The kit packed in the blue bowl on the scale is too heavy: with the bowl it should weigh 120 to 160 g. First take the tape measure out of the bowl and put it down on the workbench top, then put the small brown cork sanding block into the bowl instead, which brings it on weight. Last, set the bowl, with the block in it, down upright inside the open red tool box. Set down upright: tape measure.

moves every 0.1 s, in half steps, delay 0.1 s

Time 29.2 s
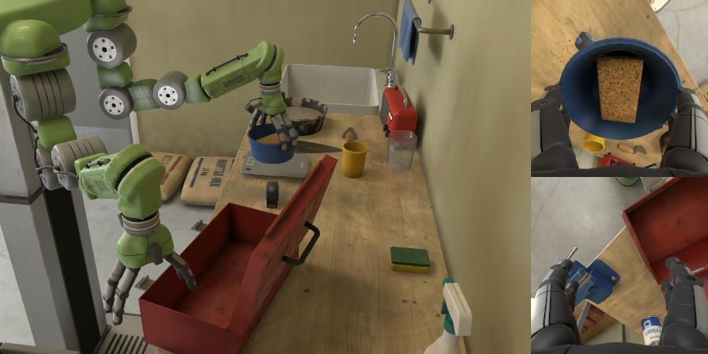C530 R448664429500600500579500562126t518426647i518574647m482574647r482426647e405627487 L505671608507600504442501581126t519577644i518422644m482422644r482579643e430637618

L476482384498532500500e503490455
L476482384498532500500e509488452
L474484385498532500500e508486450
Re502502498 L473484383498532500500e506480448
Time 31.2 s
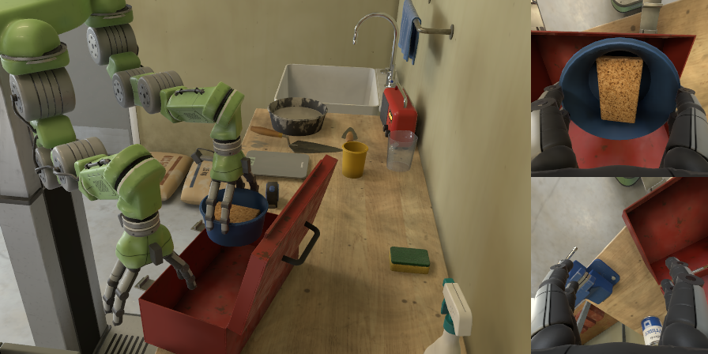C530 R448664428500600500579500562126t518426647i518574647m482574647r482426647e405628487 L482664499506600497540500592126t519577644i518422644m482422644r482579644e433617563

hold
L506514497
L511534494
L510554496e507528493
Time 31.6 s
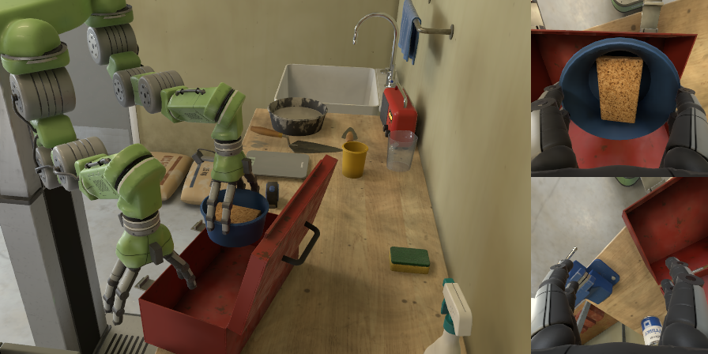C530 R448664429500600500579500562126t518426647i518574647m482574647r482426647e405628487 L483665499506600497540500592126t519577644i518422644m482422644r482579644e434617562

L506568499
L502578502
L499576504
L495578505
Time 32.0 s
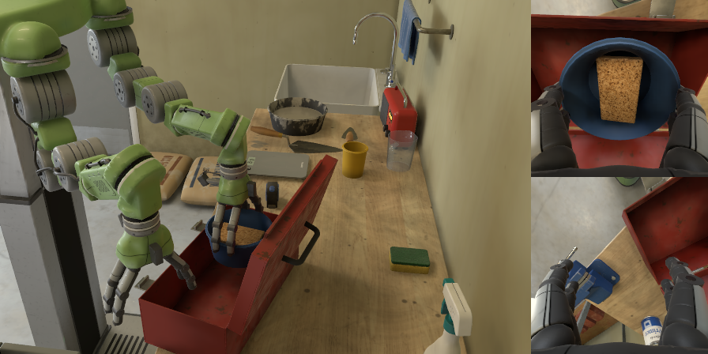C530 R449664428500600500579500562126t518426647i518574647m482574647r482426647e405628487 L485680497506600497540500592126t519577644i518422644m482422644r482579644e435624562

L496570503
L497554505
L497538505
L497528505
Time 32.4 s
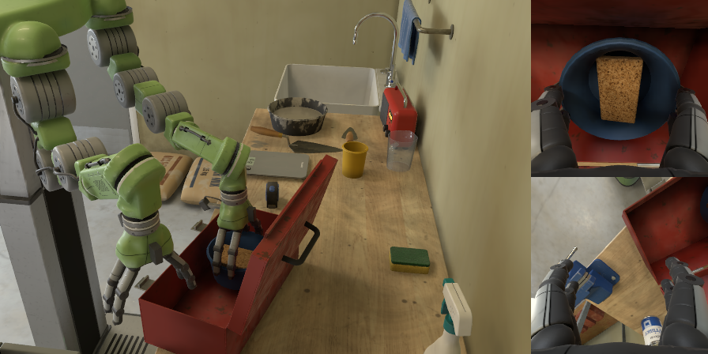C530 R448664429500600500579500562126t518426647i518574647m482574647r482426647e405628487 L485695497506600497540500592126t519577644i518422644m482422644r482579644e435631562

L497522505t500492503i500513505m500514505r500483506
L497510505t500497501i500504502m500505502r500495502
Lt500501500i500499500m500499500r500501500
Lt500501499i500499499m500499499r500501499
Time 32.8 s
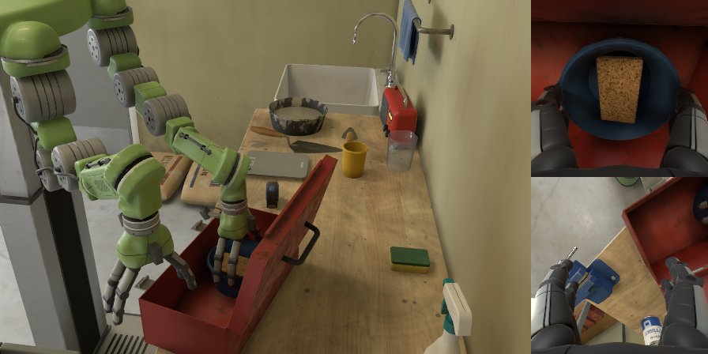C530 R448664429500600500579500562126t518426647i518574647m482574647r482426647e405628487 L485700497506600497540500592126t519577644i518421643m482421643r482579643e435632562

Lt500502499i500499499m500499499r500501499
Lt500502499i500499499m500499499r500501499
Lt500507495i500495496m500494496r500505496
L497498505t500508494i500492494m500492494r500508494
Li500494496m500494496r500506496
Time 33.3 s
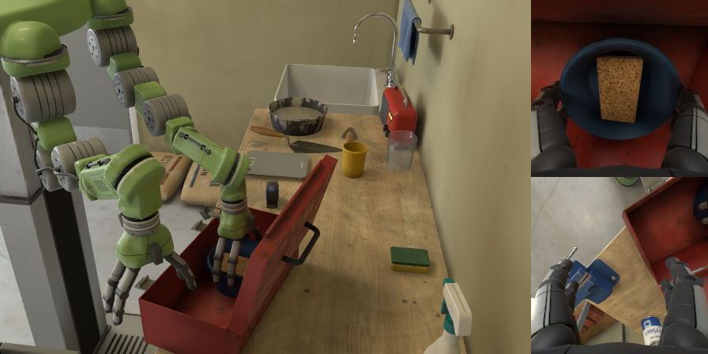C530 R448664429500600500579500562126t518426647i518574647m482574647r482426647e405628487 L485700497506600497540500592126t519582642i518418641m482418641r482583641e435633562

Li500496498r500504498
hold
Lm500499500
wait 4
L497496507
hold
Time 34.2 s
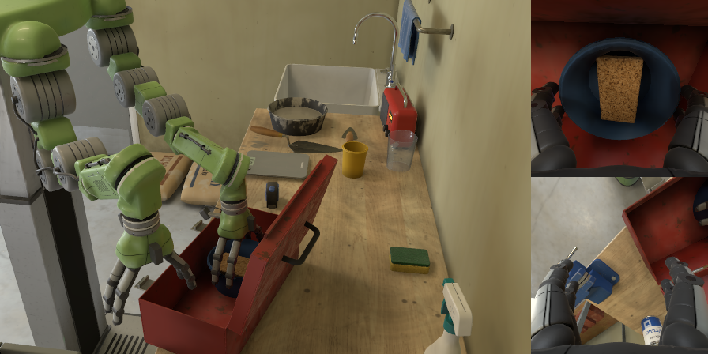C530 R448664429500600500579500562126t518426647i518574647m482574647r482426647e405628487 L485700497506600497540500592126t519588636i518411637m482411637r482589637e435633562

hold
hold
L497478505
L497456505
